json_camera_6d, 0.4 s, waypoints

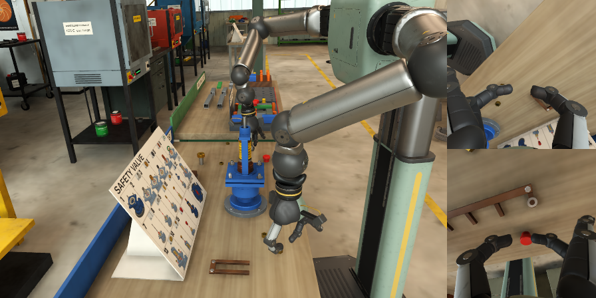R 131 -4 1460, 18 92 36, 31 -40 86, 28, tips 0 -24 129, 23 96 135, 0 22 130, -23 101 131. L 153 236 836, 4 91 41, -77 29 -57, 27, tips 0 24 129, 23 -103 129, 0 -21 131, -23 -102 130. Base. Camera 1434, -4 -91 -40
{"right": {"position": [0.131, -0.004, 1.460], "rotation": [-0.935, 0.043, 0.353, 0.307, -0.400, 0.863], "gripper": 0.028, "thumb": [0.000, -0.024, 0.129], "index": [0.023, 0.096, 0.135], "middle": [0.000, 0.022, 0.130], "ring": [-0.023, 0.101, 0.131]}, "left": {"position": [0.153, 0.236, 0.836], "rotation": [0.641, 0.293, -0.709, -0.766, 0.291, -0.573], "gripper": 0.027, "thumb": [0.000, 0.024, 0.129], "index": [0.023, -0.103, 0.129], "middle": [0.000, -0.021, 0.131], "ring": [-0.023, -0.102, 0.130]}, "base": [0.000, 0.000, 0.000]}

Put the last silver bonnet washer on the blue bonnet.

{"right": {"position": [0.101, 0.009, 1.508], "rotation": [-0.980, 0.122, 0.155, 0.093, -0.410, 0.908], "gripper": 0.028, "thumb": [0.000, -0.023, 0.129], "index": [0.023, 0.101, 0.130], "middle": [0.000, 0.023, 0.130], "ring": [-0.023, 0.103, 0.128]}, "left": {"position": [0.152, 0.236, 0.836], "rotation": [0.647, 0.288, -0.706, -0.761, 0.295, -0.577], "gripper": 0.027, "thumb": [0.000, 0.024, 0.129], "index": [0.023, -0.103, 0.129], "middle": [0.000, -0.022, 0.131], "ring": [-0.023, -0.103, 0.128]}, "base": [0.000, 0.000, 0.000]}
